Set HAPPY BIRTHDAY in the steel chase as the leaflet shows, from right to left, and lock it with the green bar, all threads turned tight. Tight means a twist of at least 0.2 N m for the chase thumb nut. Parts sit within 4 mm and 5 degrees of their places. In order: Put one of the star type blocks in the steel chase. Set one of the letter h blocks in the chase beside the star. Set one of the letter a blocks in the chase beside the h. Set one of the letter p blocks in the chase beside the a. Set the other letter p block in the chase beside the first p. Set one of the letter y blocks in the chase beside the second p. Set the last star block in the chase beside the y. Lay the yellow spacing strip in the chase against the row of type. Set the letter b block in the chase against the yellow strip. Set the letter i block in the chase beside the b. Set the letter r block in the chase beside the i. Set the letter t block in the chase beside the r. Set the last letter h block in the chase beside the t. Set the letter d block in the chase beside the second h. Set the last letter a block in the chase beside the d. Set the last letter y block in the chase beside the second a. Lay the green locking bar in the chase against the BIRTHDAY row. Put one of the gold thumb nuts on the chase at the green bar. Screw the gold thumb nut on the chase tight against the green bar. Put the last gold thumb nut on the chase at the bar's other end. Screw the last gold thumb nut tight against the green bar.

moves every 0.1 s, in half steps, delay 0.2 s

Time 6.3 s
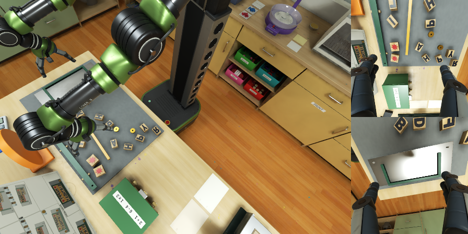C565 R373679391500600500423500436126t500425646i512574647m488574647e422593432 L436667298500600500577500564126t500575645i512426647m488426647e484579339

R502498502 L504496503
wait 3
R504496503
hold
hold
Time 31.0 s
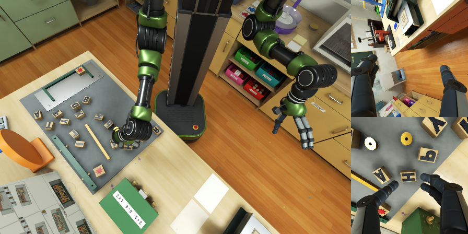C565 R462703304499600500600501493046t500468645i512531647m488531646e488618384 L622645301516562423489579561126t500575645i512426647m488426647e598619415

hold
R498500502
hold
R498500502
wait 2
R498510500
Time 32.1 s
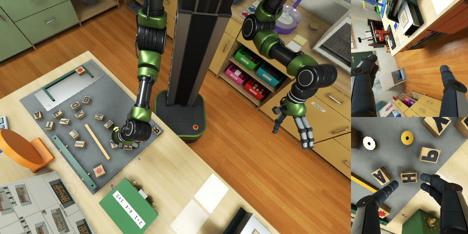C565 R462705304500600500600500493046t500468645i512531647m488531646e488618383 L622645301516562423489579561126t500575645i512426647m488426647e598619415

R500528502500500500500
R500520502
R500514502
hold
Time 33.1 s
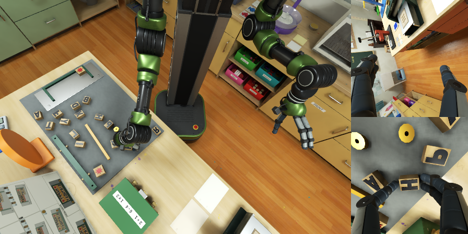C565 R462713304500600500600500492046t500468645i512531647m488531646e488617379 L622645301516562423489579561126t500575645i512426647m488426647e598619415

Rt500504500i500495500m500495500
Rt500499500i500499500
Rt500501500i500499500m500499500
Rt500506499i500496499m500497499
Rt500511497i500493498m500494498
R500494502t500511497i500492498m500493498
R500486502t500511497i500491498m500492498
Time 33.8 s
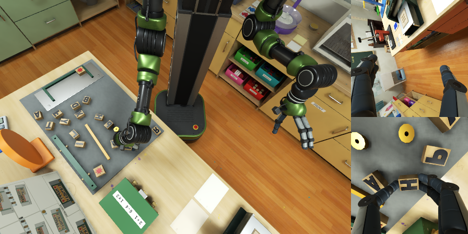C565 R462712304500600500600500492037t500471645i512526647m488526647e488617379 L622645301516562423489579561126t500575645i512426647m488426647e598619415

R500474502m500491498
R500462502
R495456507500502500500
R484456520500504500500
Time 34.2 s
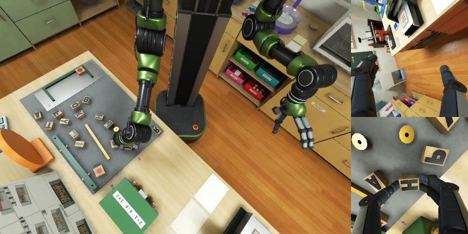C565 R462711304500600500600500492035t500473645i512526647m488525646e488617380 L622645301516562423489579561126t500575645i512426647m488426647e598619415

R467464542500508500500
R444476568500514500500
R425488592500518500500
R409494610500522500500
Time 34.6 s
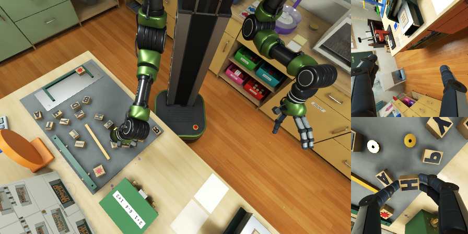C565 R459703307500600500600500490035t500473645i512525647m488525646e488618386 L622645301516562423489579561126t500575645i512426647m488426647e598619415

R402498619500522500500
R399498624500524500500
R399500624500524502500
R399500624500524502500
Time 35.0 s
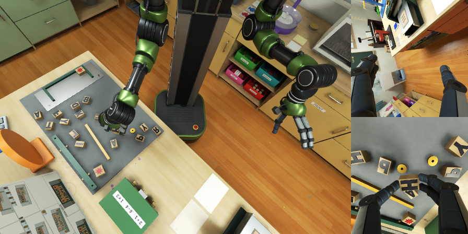C565 R447702321500600500598500480035t500473645i512525647m488525646e489620398 L622644301516562423489579561126t500575645i512426647m488426647e598619415

R399500624500524502500
R399498624500524502500
R399498624502526502500
R397498624502526502500
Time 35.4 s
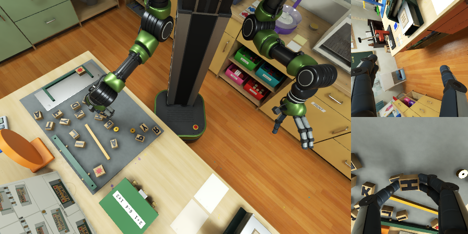C565 R427702345501600499594499465035t500473645i512525647m488525646e492620405 L622645301516562423489579561126t500575645i512426647m488426647e598619415

R397500624502524502500
R395498624501524504500
R397498626502524504500
R397498626502524502500
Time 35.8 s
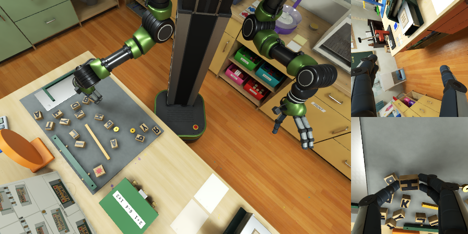C565 R409702366501600499587499451035t500473645i512525647m488525646e492620403 L622644301516562423489579561126t500575645i512426647m488426647e598619415

R401500621502524502500
R404498615502524502500
R416498601502520502500
R430498582502516502500
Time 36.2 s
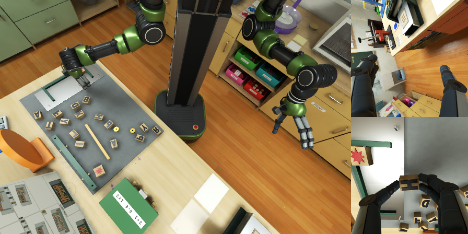C565 R392702387501600499579499439035t500473645i512525647m488525646e484619400 L622644301516562423489579561126t500575645i512426647m488426647e598619415

R453500556502510502500
R475500529500506502500
R492498513
R501498504
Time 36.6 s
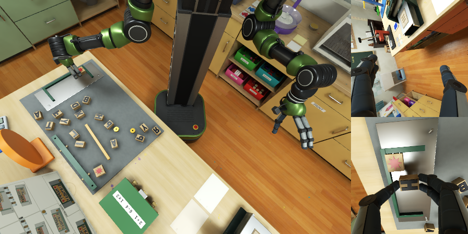C565 R379702402500600500572500431035t500473645i512525647m488525646e472618400 L622644301516562423489579561126t500575645i512426647m488426647e598619415

hold
hold
hold
R500508500501498496500
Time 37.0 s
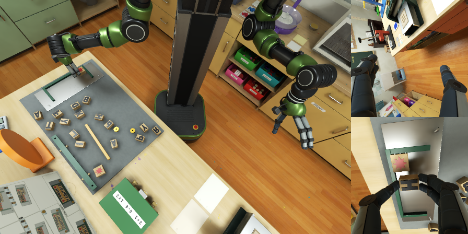C565 R378702403500600500572500430035t500473645i512525647m488525646e471618400 L622644301516562423489579561126t500575645i512426647m488426647e598619415

R502516500501498494500
R500524500501498494500
R502528500
R502528500
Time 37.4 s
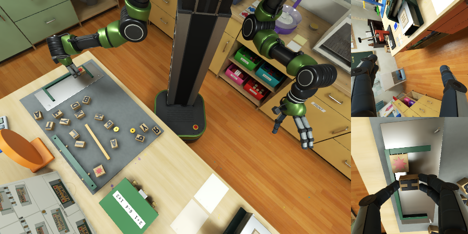C565 R378704403502600500572499431035t500473645i512525647m488525646e470617400 L622644301516562423489579561126t500575645i512426647m488426647e598619415

R502524502
R500518502
R500514502
R502510504
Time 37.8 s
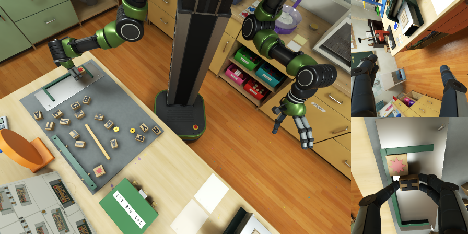C565 R378708403503600501572498431035t500473645i512525647m488525646e467617399 L622644301516562423489579561126t500575645i512426647m488426647e598619415

R505508505
R505506505
R507504505
hold
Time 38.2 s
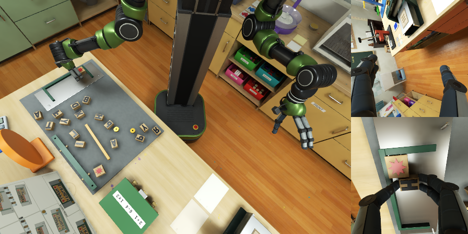C565 R378711404503600501572498431035t500473645i512525647m488525646e466616399 L622644301516562423489579561126t500575645i512426647m488426647e598619415

hold
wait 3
R504498501
hold
hold
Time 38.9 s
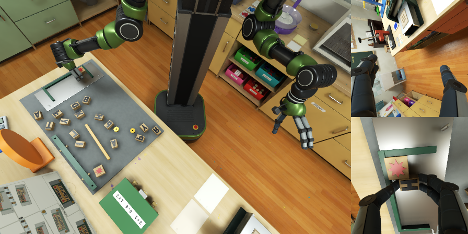C565 R378711404503600501572498431035t500473645i512525647m488525646e466616399 L622644301516562423489579561126t500575645i512426647m488426647e598619415

hold
Rt500507498i500493498m500493498
Rt500502500i500498500m500498500
Rt500499500i500501500m500501500
Rt500498500i500502500m500502500
Rt500497500i500504500m500503500
Rm500503500
Ri500503500m500503500
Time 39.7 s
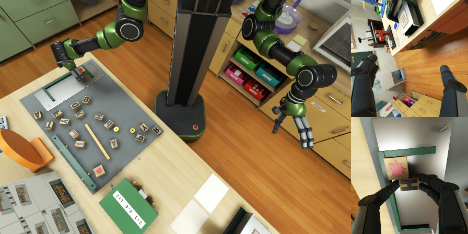C565 R379711404503600501572498431039t500471645i512527647m488527647e466617399 L622644301516562423489579561126t500575645i512426647m488426647e598619415

Ri500502500
R500498502500500502500t500499500m500502500
R500496502505500509500
R502494502512502519500
R499494504515502520500
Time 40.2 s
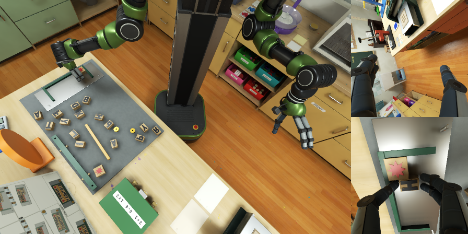C565 R379711404503600501572498431044t500469645i512530647m488530647e466617399 L622644301516562423489579561126t500575645i512426647m488426647e598619415

R493494507514502518500
R490496513510500513500
R486496516
R486498516
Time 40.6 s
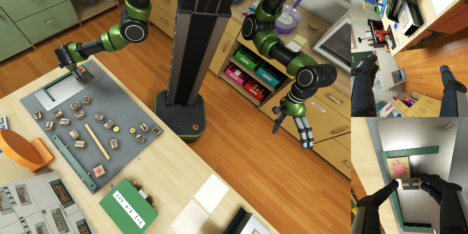C565 R378711405493599508571511430045t500469645i512531647m488531647e470617399 L622644301516562423489579561126t500575645i512426647m488426647e598619415

R486498516
R490500513
R493498511
hold
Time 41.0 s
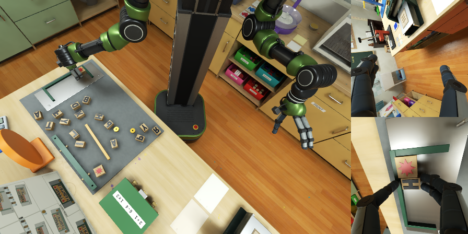C565 R375710407490599510571514431045t500469645i512531647m488531647e469617399 L622644301516562423489579561126t500575645i512426647m488426647e598619415

hold
Rm500499500
hold
hold
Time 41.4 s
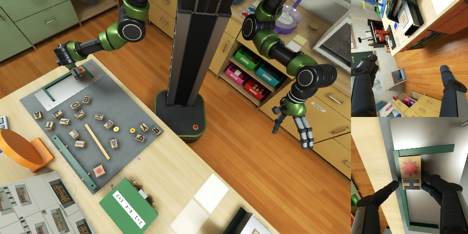C565 R374710408490599510571514431046t500469645i512532647m488532647e468617399 L622644301516562423489579561126t500575645i512426647m488426647e598619415

Rm500498500
Ri500498499
R506496497
R509490493
R511476493
R511464493500502500500
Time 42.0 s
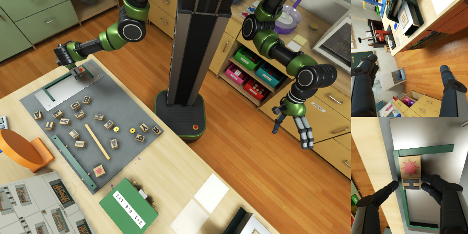C565 R374710408490599510571514431046t500469645i512531646m488532647e468617399 L622644301516562423489579561126t500575645i512426647m488426647e598619415

R514462486498512498500i500500501m500501500
R519466475498526498500
R531478456496546497500
R541488440491562495500
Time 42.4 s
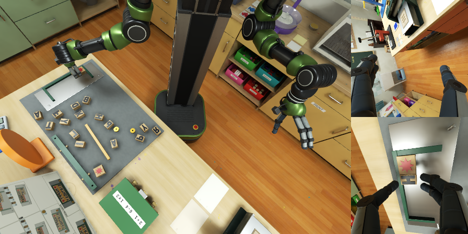C565 R376705406490599510568514428045t500469645i512531647m488531647e472618399 L622644301516562423489579561126t500575645i512426647m488426647e598619415

R549494427487576494500
R556498418483586492500
R560498414483592494500
R563500411485596496500
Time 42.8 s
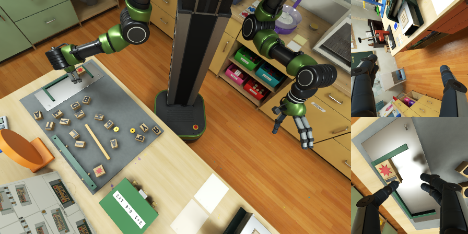C565 R384703395496600507538508408045t500469645i512531647m488531647e471618397 L622644301516562423489579561126t500575645i512426647m488426647e598619415

R565498409488596500500
R565498409492596503500
R565496409491596505500
R565496411491596507500
